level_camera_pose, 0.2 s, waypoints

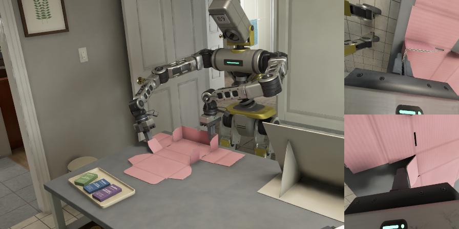R -165 675 1605, 26 94 -23, 70 -35 -63, 0. L 137 650 1574, -1 100 1, -67 0 -75, 3. Base. Camera 1561, -3 31 95, 100 9 0
R459669651526594477570465437000 L534663643499600501433500425003 B500500500

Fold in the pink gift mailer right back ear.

R462663648518597484572476435000 L534663643500600500433500426000
